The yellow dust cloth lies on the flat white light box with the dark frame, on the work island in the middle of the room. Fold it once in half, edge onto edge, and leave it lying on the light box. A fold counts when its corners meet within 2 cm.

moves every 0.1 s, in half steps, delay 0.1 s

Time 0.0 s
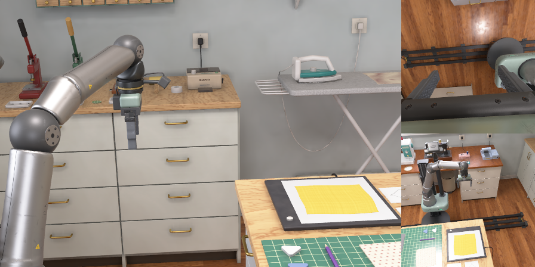C518 R455625618500600500505500400110e415594542

hold
R500496500
R500486500e500486500
R500474500e500472500
R500462500e500462500
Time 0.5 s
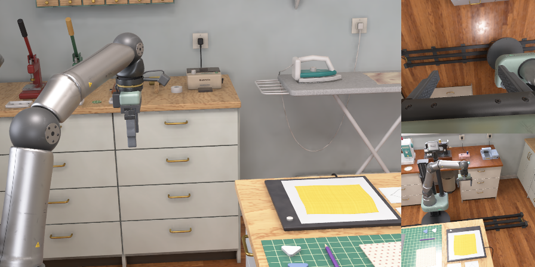C518 R455622618500600500505500400110e415592542

R500454500e502460502
R500450500e502460502
R500456500e500460502
R500460500e500460500
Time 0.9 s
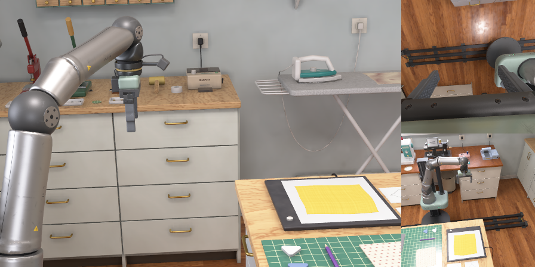C518 R455611618500600500505500400110e415583542

R500460500e500460500
R502460500e500460500
R500460500e500460500
R500462500e500460498
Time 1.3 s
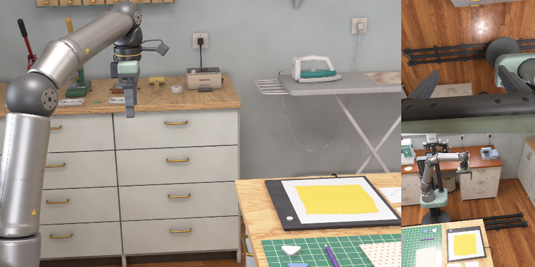C518 R455604618500600500505500400110e415576542

R500460500e500460500
R500462500e500460500
R500462500e500460500
R500460500e500460500
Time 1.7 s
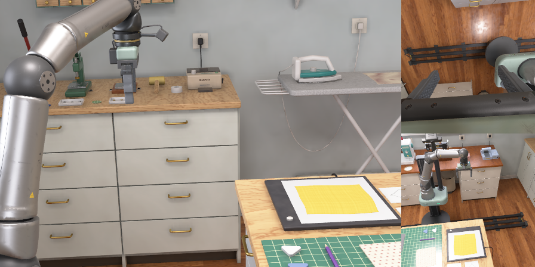C518 R455594618500600500505500400110e415565542

R500462500e498460498
R500472500e498458496
R500486500e498472496
hold
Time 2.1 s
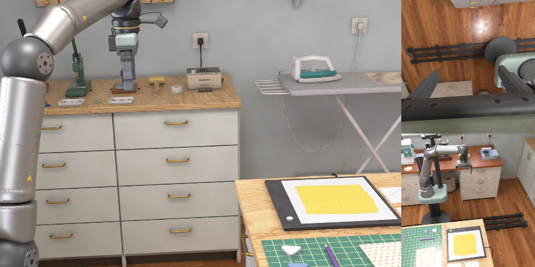C518 R455588618500600500505500400110e415557542

hold
hold
hold
hold
B500503500
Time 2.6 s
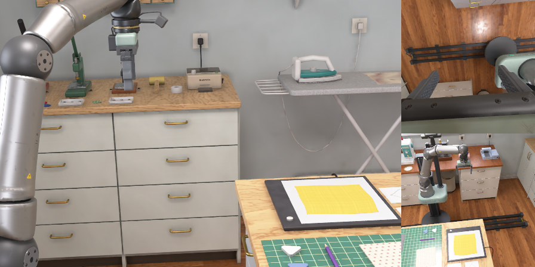C518 R455588618500600500505500400110e415557542

B500512500
B500525500
B500538500
R500500502 B500548500
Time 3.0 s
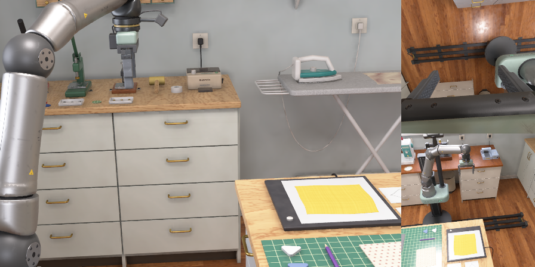C518 R454588625500600500505500400110e415557547

B500555500
B500560501
B500562501
B500561500
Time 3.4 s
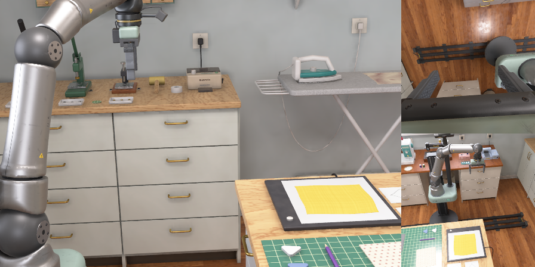C518 R453588654500600500505500400110e413557577

B500556500
B500549500
B500540500
B500529500
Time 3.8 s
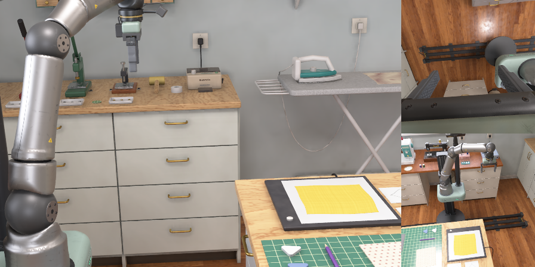C518 R452588676500600500505500400110e412557600

B500517500
hold
hold
hold
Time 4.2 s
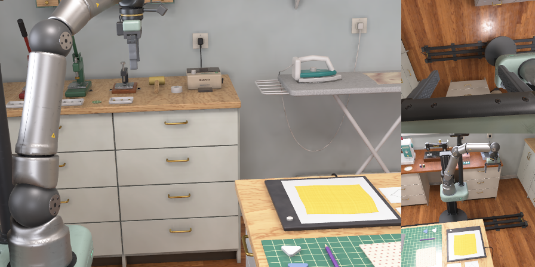C518 R451588680500600500505500400110e412557604

hold
hold
hold
R517508488
R539516472500502498500
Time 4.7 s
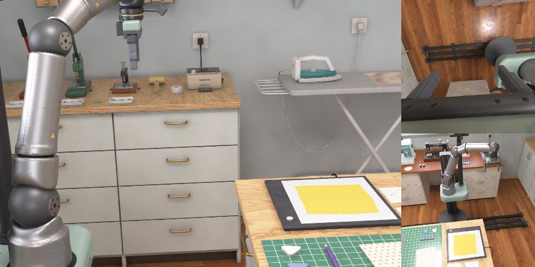C518 R452588680500600500505500400110e412557603

R561526456500504498500
R576534448500506498500
R585536443500506498500
R583536441500506498500
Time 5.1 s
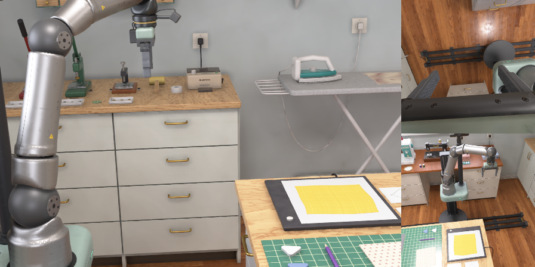C518 R464593672501600500502500400110e413556599

R583536443498506496500
R585534441498506496500
R583536443500504498500
R583536441500504498500
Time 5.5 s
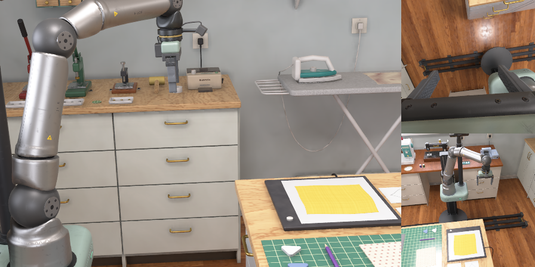C518 R485602657503600500498500400110e417556597

R585536443498506496500
R585536443498506496500
R583536441500506496500
R583536441500506496500
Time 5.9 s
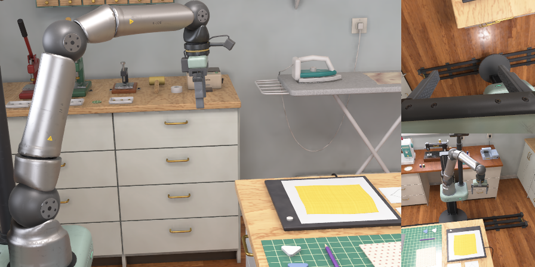C518 R504610644505600499494499400110e424558598

R585536441500506496500
R585536443500506498500
R583536443498506498500
R583536443498504496500e553526514
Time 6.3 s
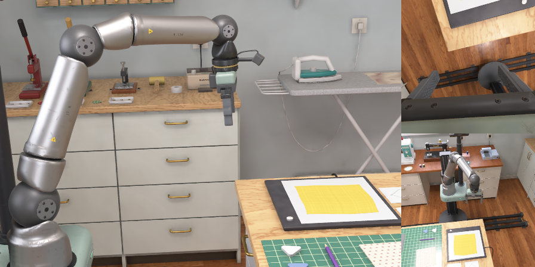C518 R522618631507600499489500401110e435562600

R583536441500504496500
R583536441500506496500
R585536441500506496500
R585536443500506496500
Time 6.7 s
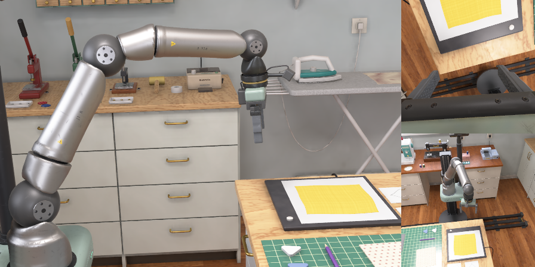C518 R541626618509600499485500401110e449569601

R583536443500506498500
R581534445498506498500
R565530455
R546520469500502496500
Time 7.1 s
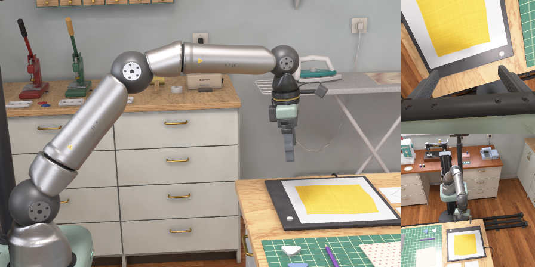C518 R557633607510599498481500402110e461578599

R524508485
R507502495
R500500500
hold
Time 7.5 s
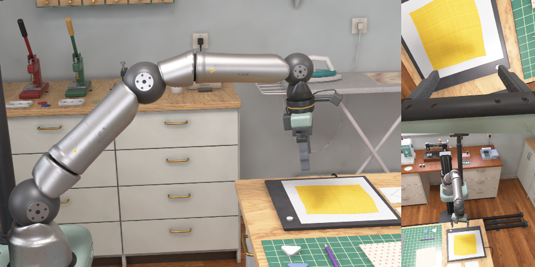C518 R563636603512599498481500402110e466582597

R500502500500502500493
R500510496500508502500
R501522492502514502483
R502534486504522504500
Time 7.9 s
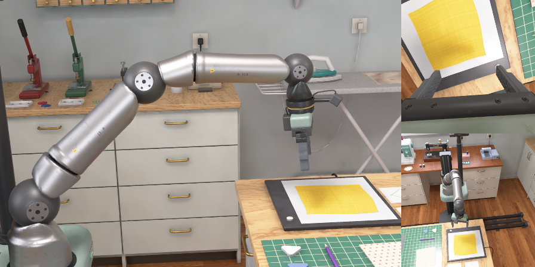C518 R563637602511599498478500402103e466582597

R500542480504528504486
R502548478504532504500
R502548480506532505487
R502548478506532505500
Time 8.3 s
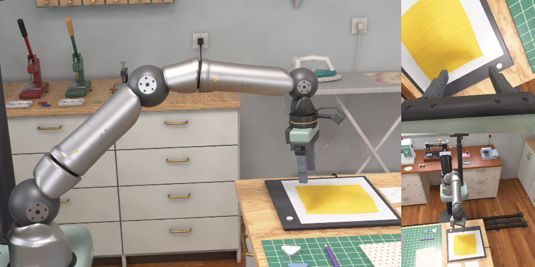C518 R563647598507600499456502410063e469585596

R502548478504532504486
R502546480504532504500
R502546482504530504493
R502536484504524504500
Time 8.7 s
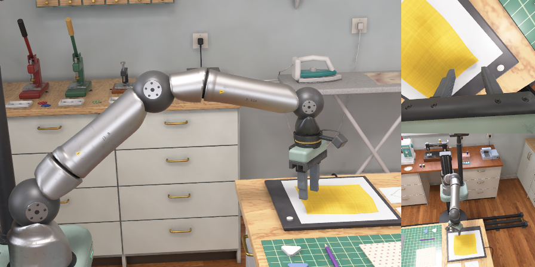C518 R564658593504600501435503424041e473589596

R501524488502518502500
R501514494502510500500
hold
R500500500500500500500
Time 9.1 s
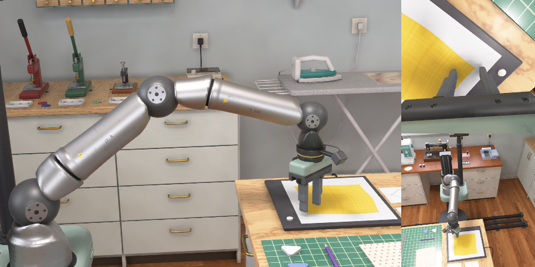C518 R564662591502600502427503432041e474590595

hold
hold
R500508500
R502516498
R502516498
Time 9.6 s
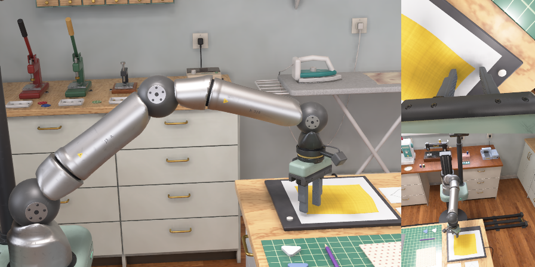C518 R564663591502600502427503432041e474590595

R500512500
hold
hold
R500506500500500500491
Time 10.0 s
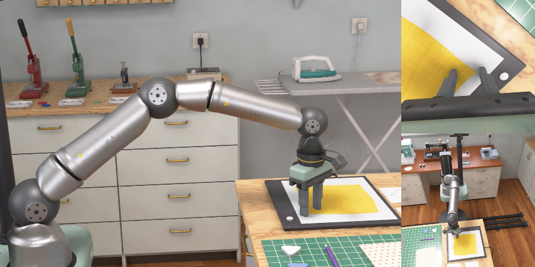C518 R565665591502600502427503432041e474591595

hold
R500506502
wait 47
R498506502500500502500
R498504502495500508500
R500502502489500513500
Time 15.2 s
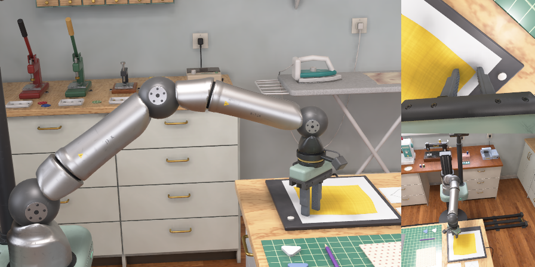C518 R564665591502600501427502432032e475592596

R500502502489500513500
R498502500491500511500
hold
R500504500498500504500
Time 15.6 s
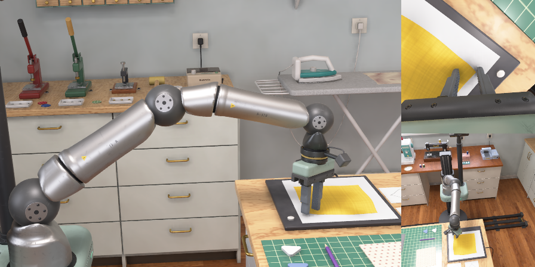C518 R564665591494600494427492432032e478597597

hold
R500506500500500502493
hold
hold
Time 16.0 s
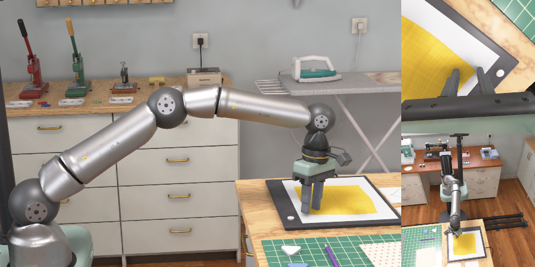C518 R565665591493600494427491432025e479598597

hold
R500504500496500504500
R500504500491500509500
R500502500489500513500
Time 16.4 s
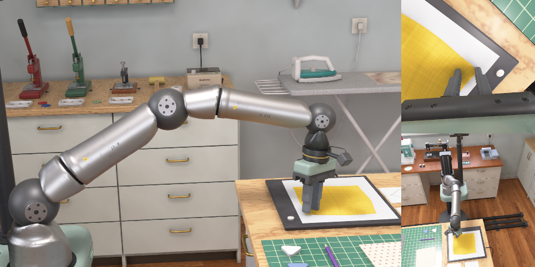C518 R565664591490599491428487432025e480600597

R500502500486500515500
R498504500489500511494
hold
R498506500500500504500
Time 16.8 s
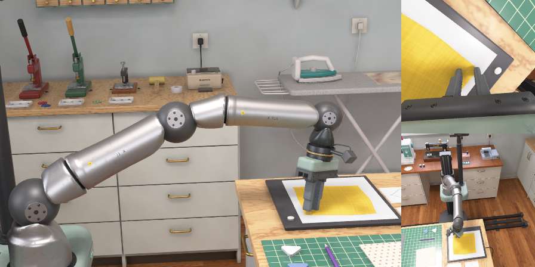C518 R564664591484597484429477434019e484607597

hold
R502506498504500496504
R500508498511500487500
R500508500518500480500
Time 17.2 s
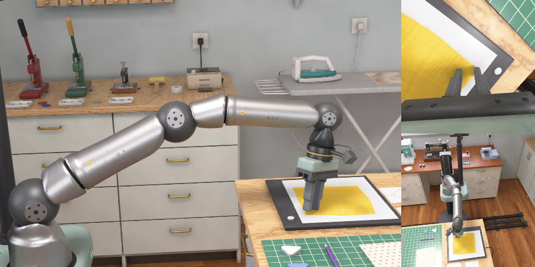C518 R565664591487599488428483433022e482603597

R500504500523500478500e458434501
R500500500518500482500
hold
hold
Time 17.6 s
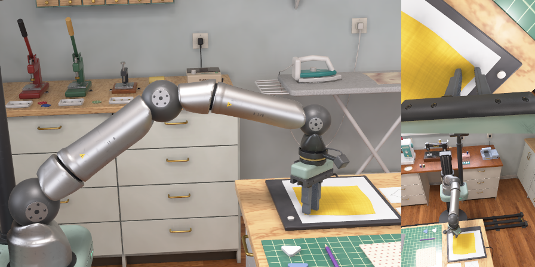C518 R564664591500600500427500431023e476593597

hold
R493500493502500496518
R489500489505500494500
R491498493
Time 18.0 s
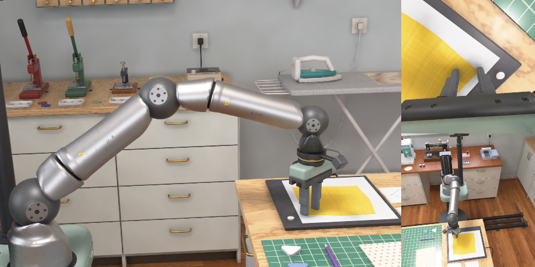C518 R563664590502600502427503431041e473590596

hold
hold
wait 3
R500502502500500500497
R502504504
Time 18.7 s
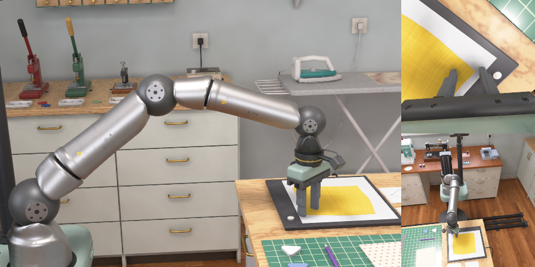C518 R563664590502600502427503431041e473589596

R502506504
R500506502
hold
R500504500500500500493
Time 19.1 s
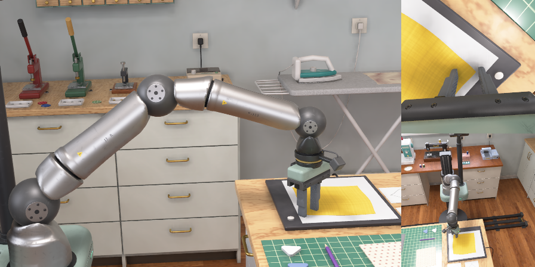C518 R563665590502600502427503431037e473590596

hold
hold
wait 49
R500504500493500507500
R500502500489500513500
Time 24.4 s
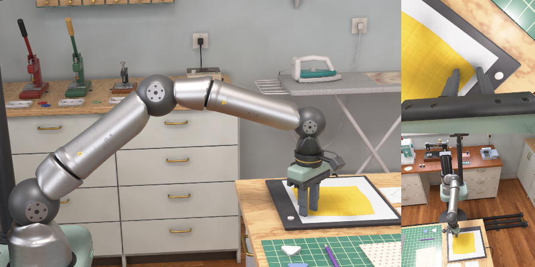C518 R563665590502600501427502431031e474591597

R500502502489500513500
R498502500491500511500
R498504502493500507500
hold
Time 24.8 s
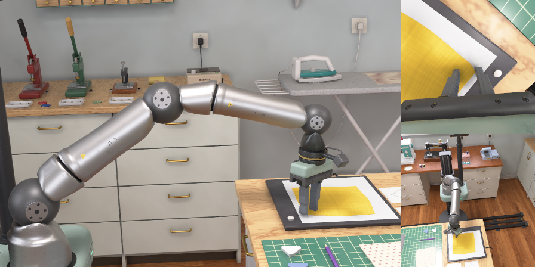C518 R563665590494600494427492432030e477595598

hold
R500506500
R500506500500500502493
hold
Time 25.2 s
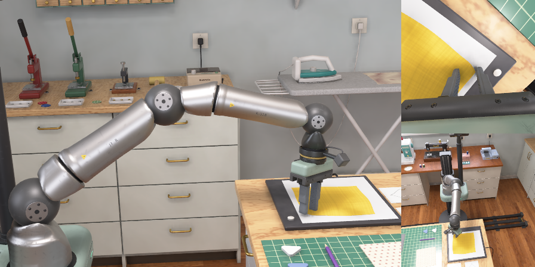C518 R563664590493600493427490432030e477596598

hold
hold
hold
R500504500493500507500
R500502498489500513500
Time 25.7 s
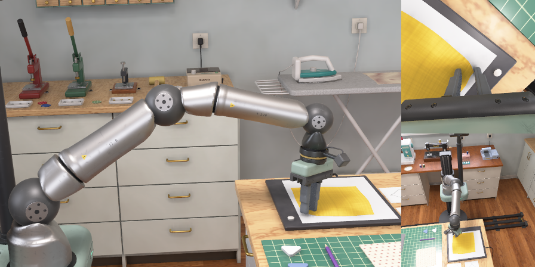C518 R563664590491599492428488432023e478598598

R500502498488500515500
R500502500489500513500
R500504500491500507500
hold
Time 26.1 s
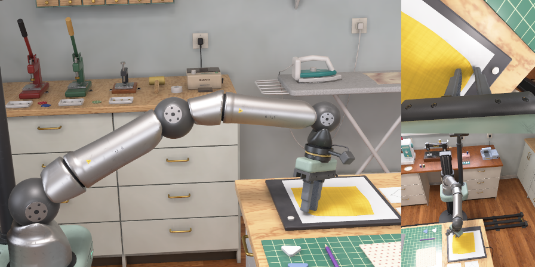C518 R563664591484597484429477433023e482604598

R500506500500500502500
hold
hold
R498506498500500502494
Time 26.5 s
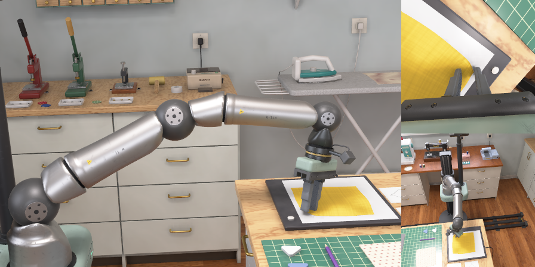C518 R563664591483597484429477433023e483605598

hold
R500504500
hold
hold
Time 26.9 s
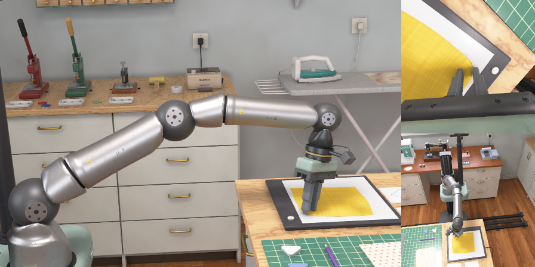C518 R563664590483597484429476434017e483606598

hold
R500506500507500491504
R500508500516500482500
R498506500521500478500
R500502500521500478500
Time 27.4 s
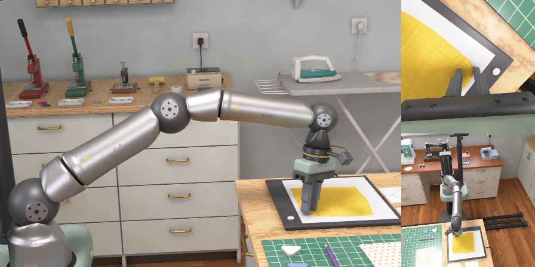C518 R563664590491599492427488432021e477596598

R500500500514500485500
R500498500
hold
hold
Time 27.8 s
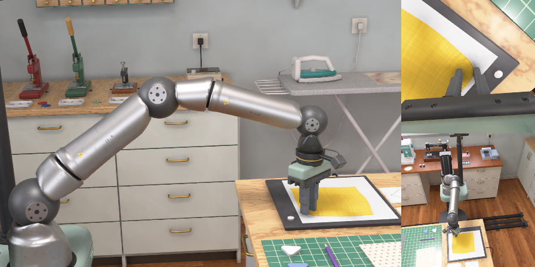C518 R563665590500600500427500432021e474591596

hold
hold
hold
R500500498
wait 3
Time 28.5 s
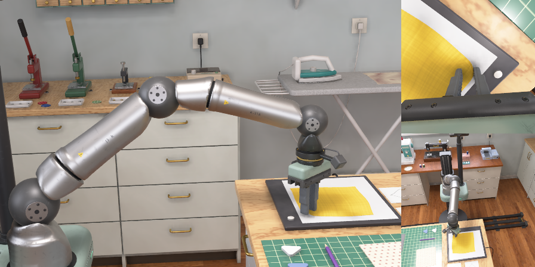C518 R563664590500600500427500432021e474591596

R500500500500500500479
hold
hold
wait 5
R504492500487502491500
